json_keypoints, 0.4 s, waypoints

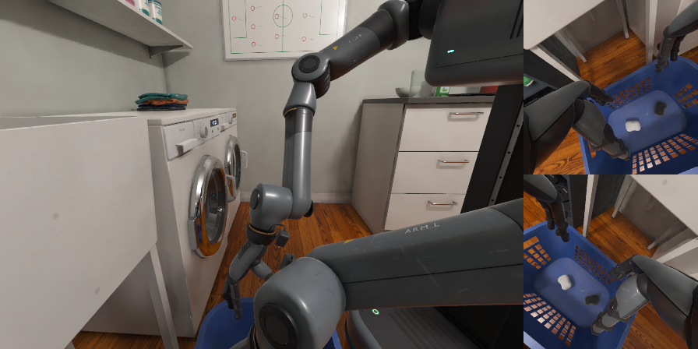R 532 -53 473, -33 17 -93, 93 -7 -35, 93, tips 17 -9 123, 28 100 126, 6 102 124, -17 101 121. L 559 108 476, -35 -8 -93, -93 17 33, 92, tips 17 9 123, 28 -97 126, 6 -102 124, -18 -102 121. Base. Camera 601 313 884, -20 -93 -31, -98 22 -2
{"right": {"points": [571.6, -72.9, 584.0, 478.9, -48.8, 492.3, 584.3, -57.0, 453.0], "thumb": [16.9, -8.5, 123.2], "index": [28.4, 99.6, 125.6], "middle": [5.6, 102.0, 124.4], "ring": [-17.5, 101.2, 121.4]}, "left": {"points": [600.7, 117.0, 588.3, 506.9, 117.1, 494.9, 610.5, 98.0, 457.7], "thumb": [16.9, 8.7, 122.9], "index": [28.2, -97.5, 126.1], "middle": [5.6, -101.7, 124.4], "ring": [-17.5, -101.9, 120.9]}, "base": [0.0, 0.0, 0.000]}

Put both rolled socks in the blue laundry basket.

{"right": {"points": [571.1, -72.7, 589.0, 478.2, -48.7, 497.3, 584.1, -56.8, 457.8], "thumb": [16.8, -9.1, 123.3], "index": [28.4, 101.8, 125.4], "middle": [5.6, 101.5, 125.0], "ring": [-17.8, 101.4, 121.4]}, "left": {"points": [600.6, 117.1, 593.3, 506.5, 117.2, 500.0, 610.6, 98.0, 462.5], "thumb": [17.0, 8.8, 122.9], "index": [29.1, -101.5, 124.3], "middle": [5.6, -101.8, 124.3], "ring": [-17.8, -102.3, 121.2]}, "base": [0.1, 0.0, 0.000]}
